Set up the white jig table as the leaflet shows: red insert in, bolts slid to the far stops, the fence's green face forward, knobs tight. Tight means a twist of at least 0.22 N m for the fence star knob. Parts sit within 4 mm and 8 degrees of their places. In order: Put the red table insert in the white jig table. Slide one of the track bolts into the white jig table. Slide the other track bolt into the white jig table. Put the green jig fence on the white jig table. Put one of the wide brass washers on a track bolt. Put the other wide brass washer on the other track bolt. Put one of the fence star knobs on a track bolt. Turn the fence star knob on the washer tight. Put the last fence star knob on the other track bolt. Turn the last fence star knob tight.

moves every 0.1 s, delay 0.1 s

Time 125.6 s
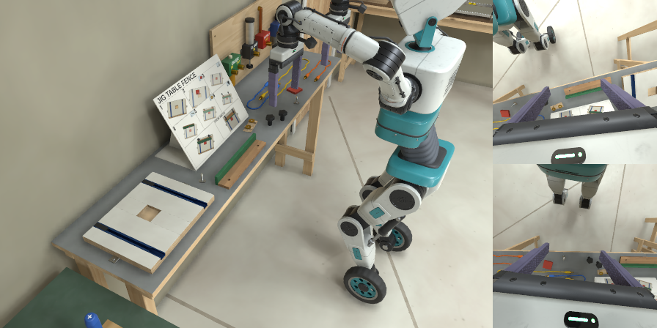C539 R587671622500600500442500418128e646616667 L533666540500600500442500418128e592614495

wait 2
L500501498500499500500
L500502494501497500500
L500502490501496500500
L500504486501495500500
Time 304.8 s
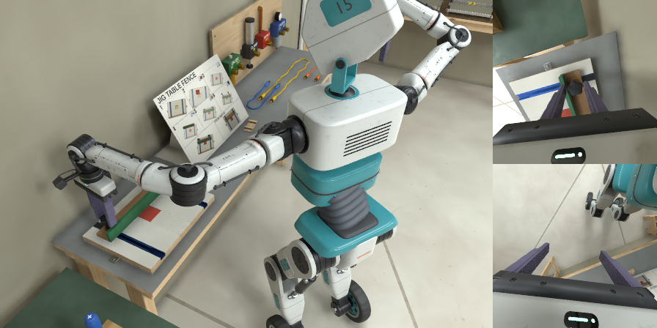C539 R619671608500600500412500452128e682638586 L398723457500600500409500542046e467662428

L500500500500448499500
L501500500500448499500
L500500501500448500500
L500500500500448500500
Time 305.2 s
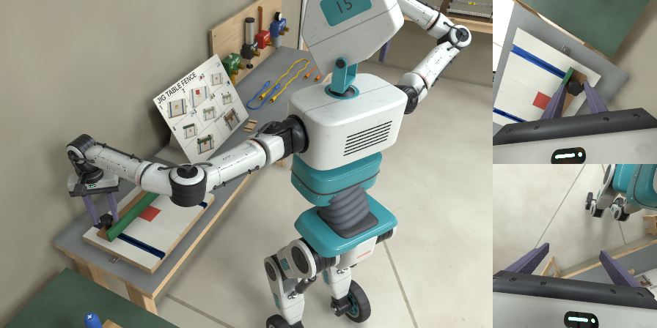C539 R619671608500600500412500452128e682638586 L398723457500600500407500464046e467661428

L500500500500448500500
L500500500500448500500
L500500500500448500500e500501500
L500500500500448499500
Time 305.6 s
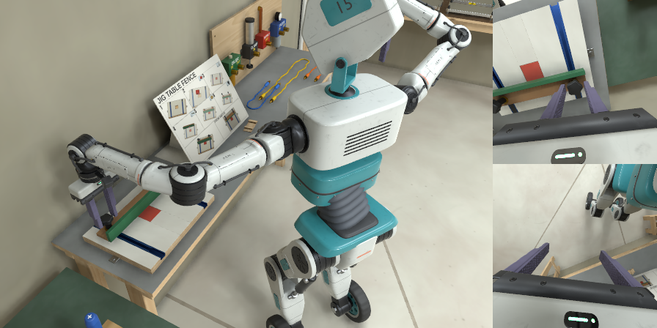C539 R619671608500600500412500452128e682638586 L398723457500600500462500408046e467661428

L500500500500448499500
L500500500500447500500
L500500500500447500500
L501500500500448500500
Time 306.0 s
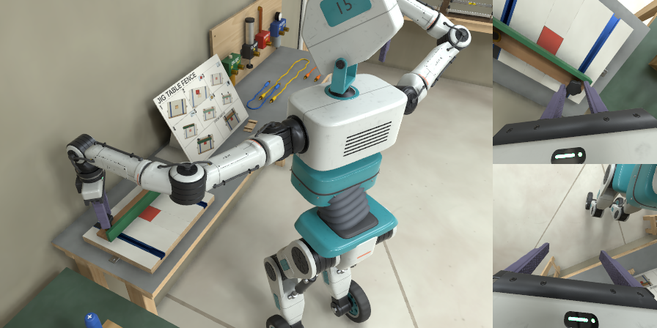C539 R619671608500600500412500452128e682638586 L398723457500600500541500409046e467660428

L500500500500448500500e501502499
L500500500500448500500
L500500500500448500500
L500500500500448500500
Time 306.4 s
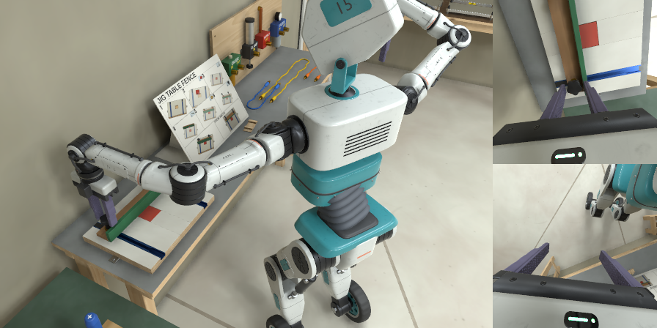C539 R619671608500600500412500452128e682638586 L398723457500600500594500466046e467660428

L500500500500448500500
L500500499500448500500
L500500499500448500500
L500500500500460501500
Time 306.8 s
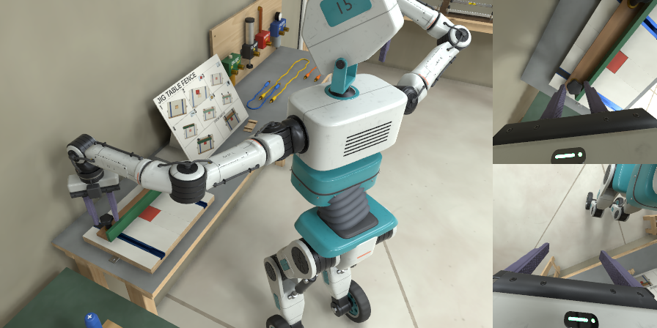C539 R619671608500600500412500452128e682638586 L398723456500600500590500544046e467659428

L500500501500481501500e500502499
hold
L500500500
L500500499500500500460
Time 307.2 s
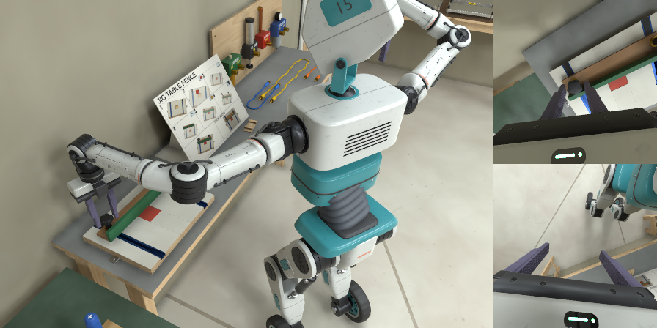C539 R619671608500600500412500452128e682638586 L398723457500600500574500567046e467660428

L500500500500500500460
L500500500500500500460
L500500500500500500463
hold
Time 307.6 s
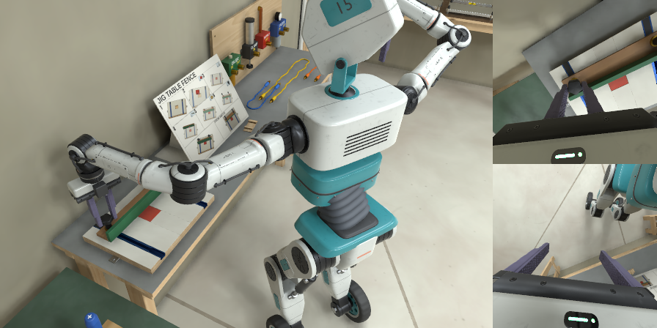C539 R619671608500600500412500452128e682638586 L398723457500600500574500567036e467660428

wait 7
L500501500
hold
hold
L500501500500523500500
L500501500500545500500
L500501500500552499500
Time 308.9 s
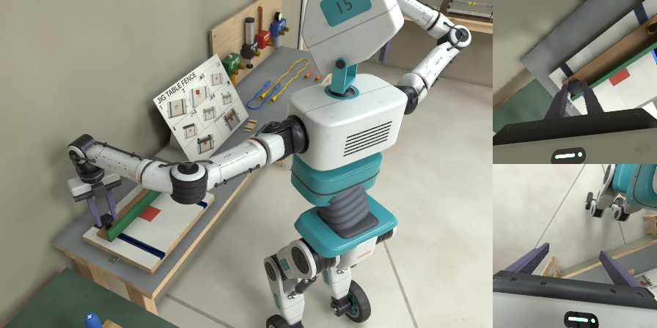C539 R619671608500600500412500452128e682638586 L398723456499600500592501538036e468659428

L501501500500552499500
L501501500500552500500
L501501500500553499500
L501501500500553499500e498505501
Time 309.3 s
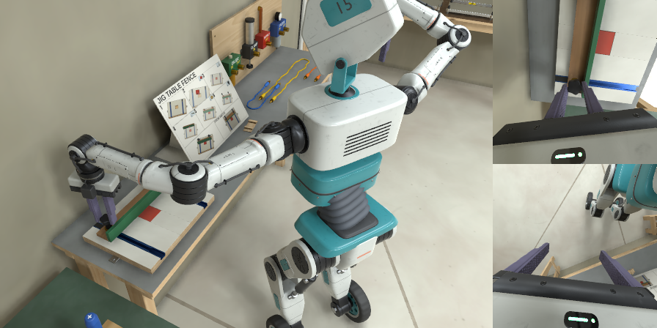C539 R619671608500600500412500452128e682638586 L397723456499600500591501459036e468660428

L502501500500552499500
L502502500499552499500
L502502500499553499500
L502502500499553499500
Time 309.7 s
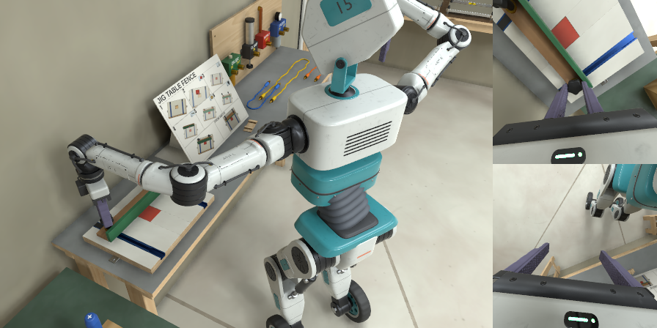C539 R619671608500600500412500452128e682638586 L397723457499600500534501406036e467661428

L503502499499552498500
L503502499499552498500
L503502498499552499500
L503502498499552499500e499505500
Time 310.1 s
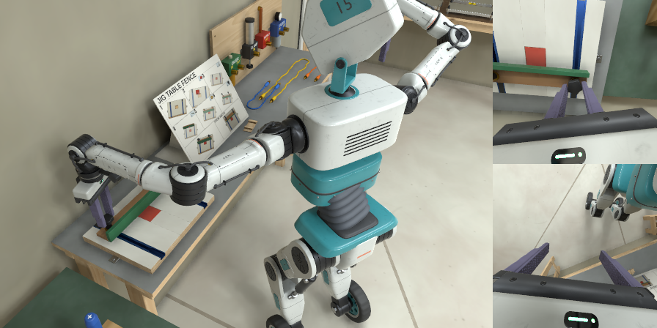C539 R619671608500600500412500452128e682638586 L397723457499600501455500411036e467661428

L502502498499552499500
L502502498499553499500
L502502497498553499500
L502502497498552499500
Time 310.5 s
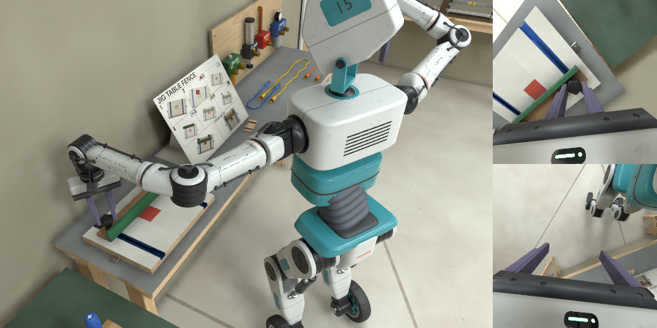C539 R619671608500600500412500452128e682638586 L398723457499600501404499471036e467662428

L501502497499552499500
L501502497499552499500
L501502497498552500500
L501502497498552500500
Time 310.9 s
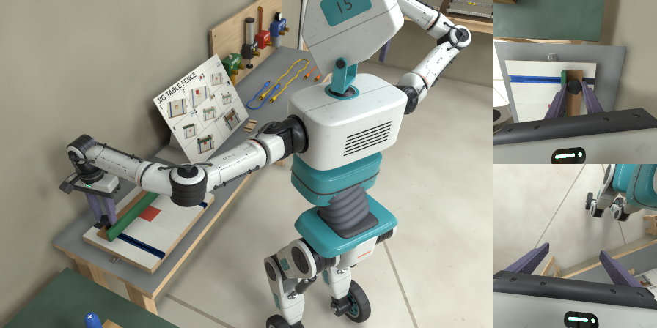C539 R619671608500600500412500452128e682638586 L398723457500600501413499549036e467662428

L500502497499552500500
L500502497499552500500e501504499
L500503498499552500500
L500503498499552500500
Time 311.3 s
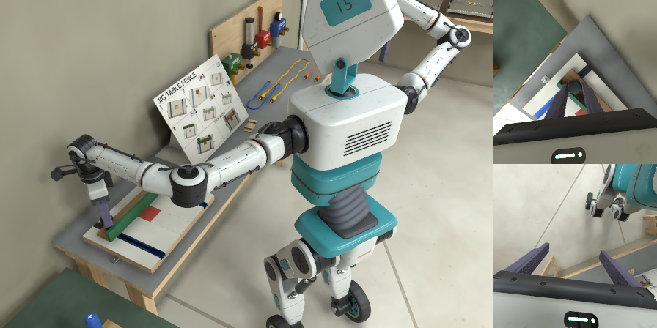C539 R619671608500600500412500452128e682638586 L398724457500600501475499597036e467663428

L499503498499549500500
L499503499500530500500
L500502499500510500500
hold
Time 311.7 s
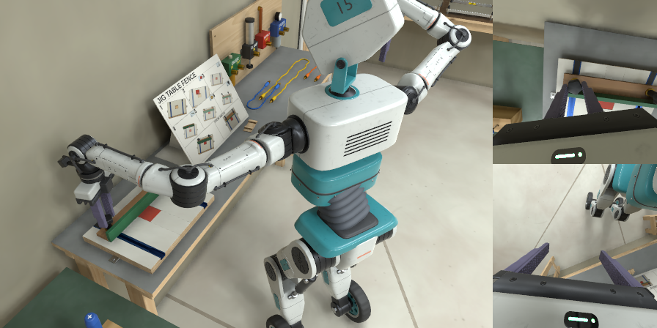C539 R619671608500600500412500452128e682638586 L398724457500600501522500598036e467662428

hold
L500500500500500500500
hold
hold
hold
L500500500500500500510
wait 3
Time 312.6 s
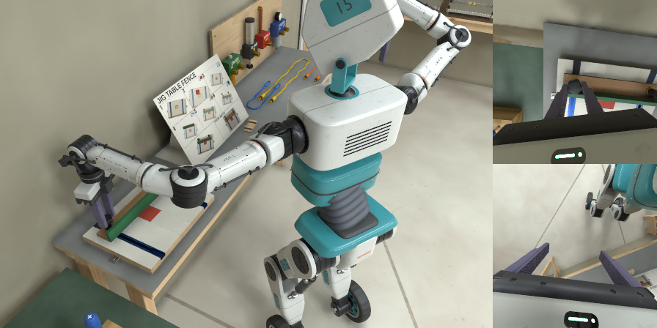C539 R619671608500600500412500452128e682638586 L398724457500600501522499597036e467662428

hold
hold
L500501500500498500500
L500501500499481500500
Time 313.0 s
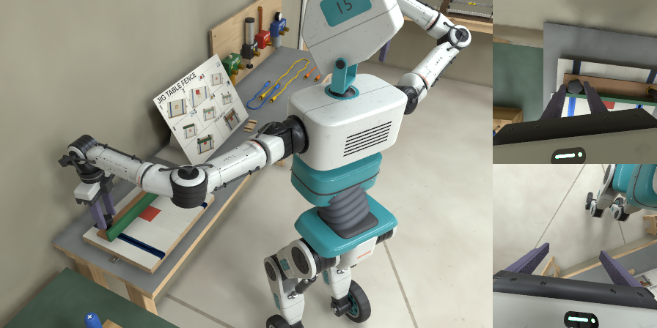C539 R619671608500600500412500452128e682638586 L398724457500600501521499598046e467662428

L499502499499460500500
L499502500500450500500
L500501500500448500500
L500500500500448500500
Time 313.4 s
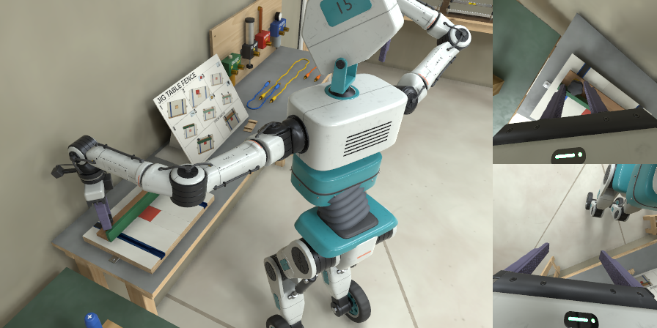C539 R619671608500600500412500452128e682638586 L398724457500600500453500588046e467661428

L500500500500448500500
L500500500500448500500e500502500
L500500500500448500500
L500500500500448500500
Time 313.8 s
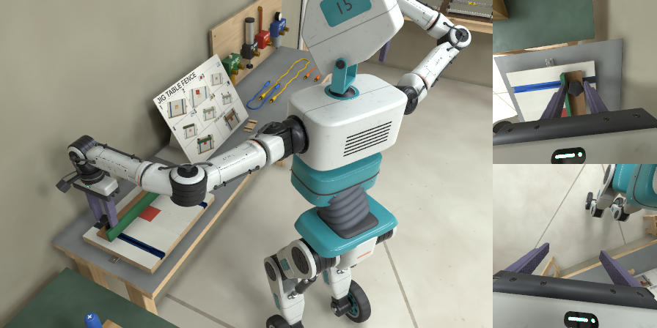C539 R619671608500600500412500452128e682638586 L398724457500600500404500528046e467662428

L500500500500448500500
L500500500500448500500
L500500500500447500500
L500500500500447500500
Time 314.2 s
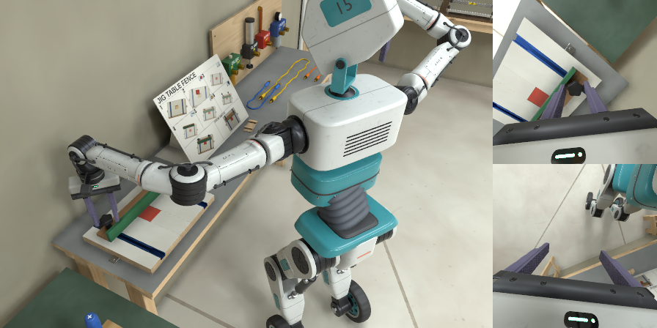C539 R619671608500600500412500452128e682638586 L398724457500600500414500449046e467661428

L500500500500448500500e498502501
L500500500500448500500
L500501501501448500500
L500500500501448500500
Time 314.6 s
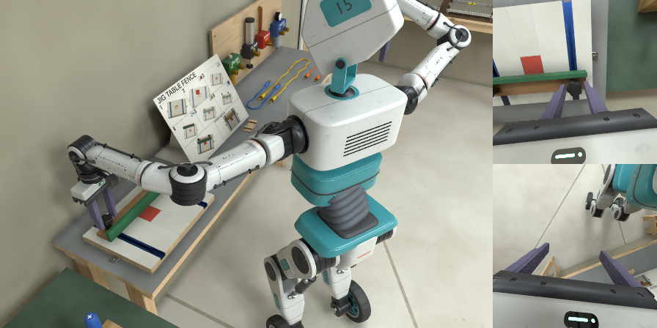C539 R619671608500600500412500452128e682638586 L398724457500600500477500403046e467661428

L500500500500448500500
L500500500500448500500
L500500500500448500500
L500500500500448500500e499503500
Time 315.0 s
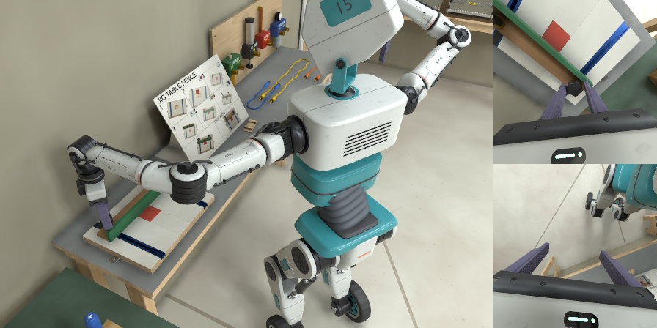C539 R619671608500600500412500452128e682638586 L398724457500600500554500416046e467659428

L500500500500448500500
L499500501500448500500
L500500500500448500500
L500500500501448500500
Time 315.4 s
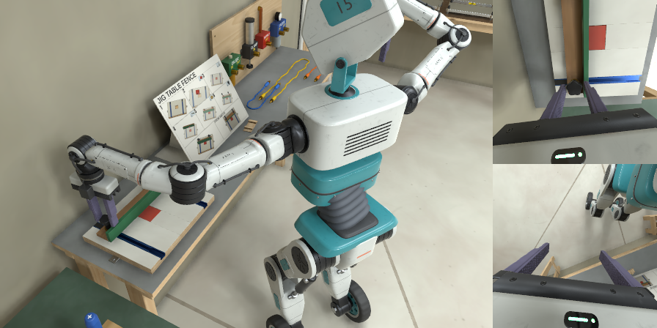C539 R619671608500600500412500452128e682638586 L398724457500600500598500481046e467660428

L500500500501447500500
L500500500500447500500
L500500500500449500500
L500500500500466500500
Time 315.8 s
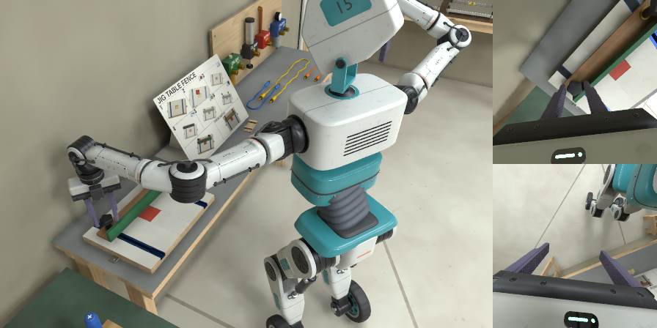C539 R619671608500600500412500452128e682638586 L398725457500600500582500558046e467659428

hold
L500500500500498500500
L500500500500500500460
L500500500500500500460
L500500500500500500460
hold
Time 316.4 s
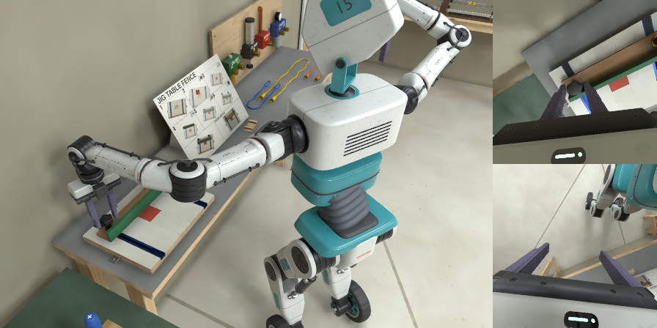C539 R619671608500600500412500452128e682638586 L398724457500600500575500567046e467658428

hold
L500501500500500500490
L500501500500500500490
L500500500500500500490
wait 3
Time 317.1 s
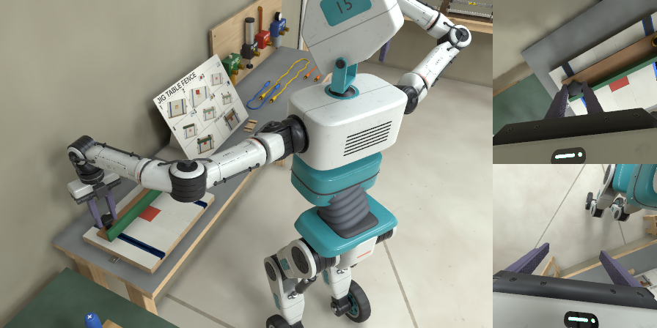C539 R619671608500600500412500452128e682638586 L398724457500600500575500567036e467658428

hold
L500500500500523500500
L500500500500545500500
L500500500500552500500e501505499
L500500500500552500500
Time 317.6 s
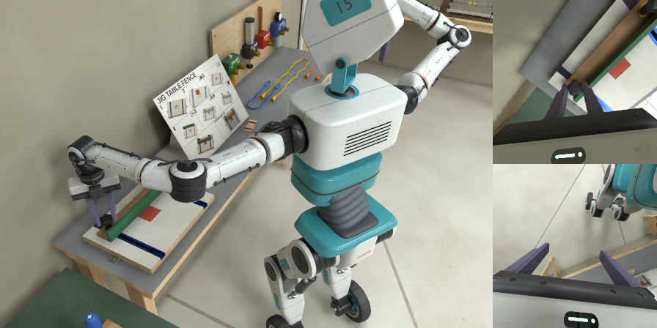C539 R619671608500600500412500452128e682638586 L398724457500600500598500518036e467659428

L500500500500552500500
L500500500500552500500
L500500500500552500500
L500500500500552500500
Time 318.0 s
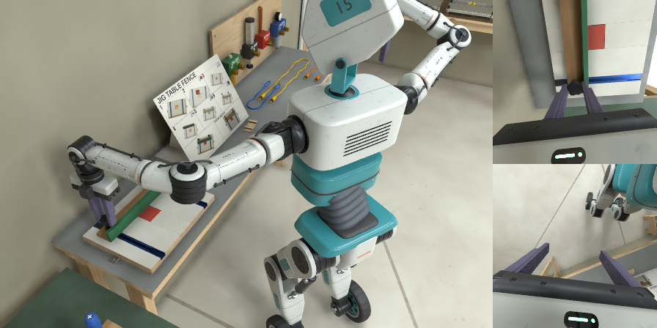C539 R619671608500600500412500452128e682638586 L398724457500600500581500442036e467660428

L500500500500553500500
L500500500500553500500
L501500500500552500500
L501500500500552500500e499504500
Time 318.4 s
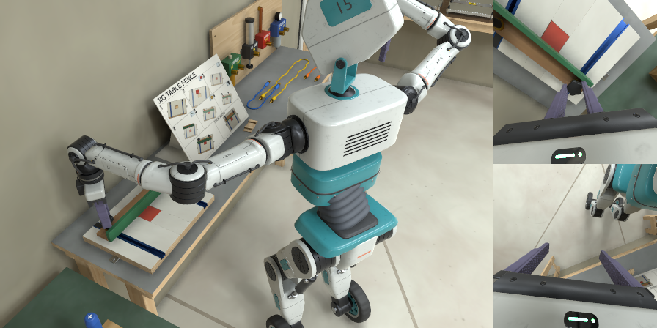C539 R619671608500600500412500452128e682638586 L398725457500600500514501401036e467660428

L501500500499552500500
L501499500499552500500
L501499499500552499500
L501499499500552499500
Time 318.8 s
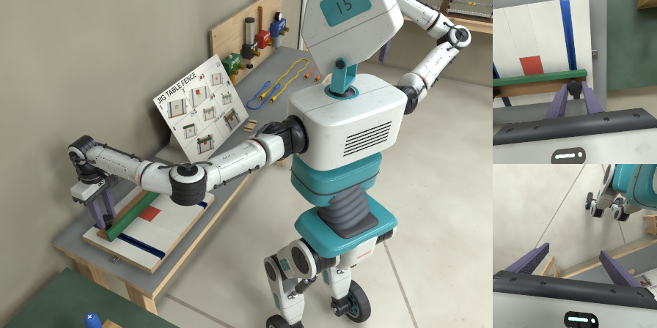C539 R619671608500600500412500452128e682638586 L397724457500600501438500421036e467661428

L501499499499552500500
L501499499499553500500
L501499499499553500500
L500499499499552500500
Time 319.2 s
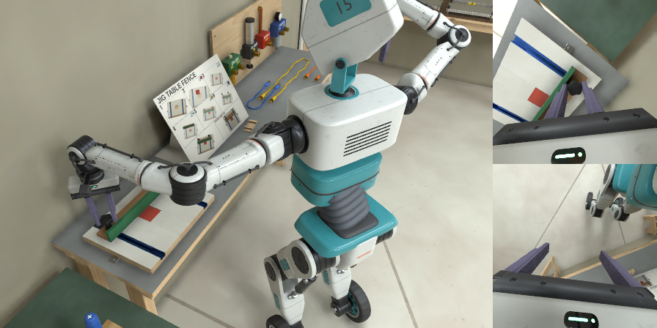C539 R619671608500600500412500452128e682638586 L398724457500600500400500491036e467661428

L500499499500552500500e498503501
L500499499500552500500
L500499499499552500500
L500499499499552500500
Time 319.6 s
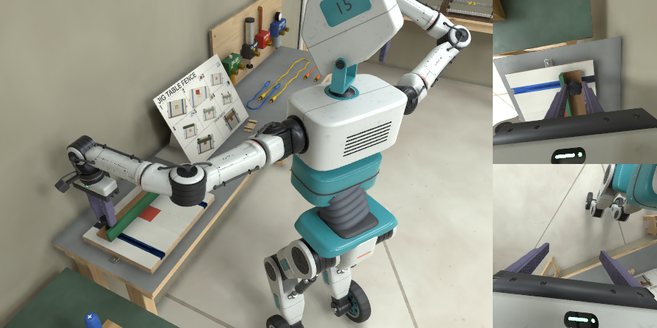C539 R619671608500600500412500452128e682638586 L398724457500600500424500565036e467661428

L500499499500552501500
L500499499500552501500
L500499499499552500500e500504500
L500499499499549500500
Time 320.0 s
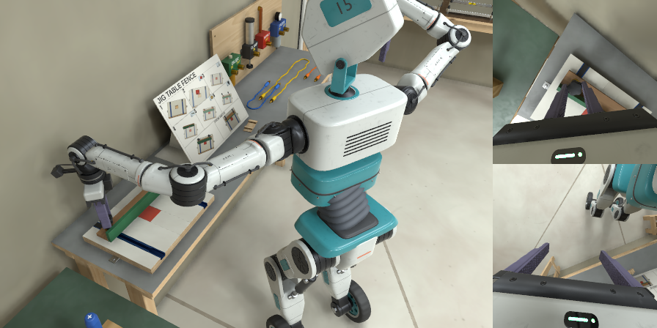C539 R619671608500600500412500452128e682638586 L398725457500600500494500600036e467662428

L500499499500530500500
L500499499500510500500
hold
hold
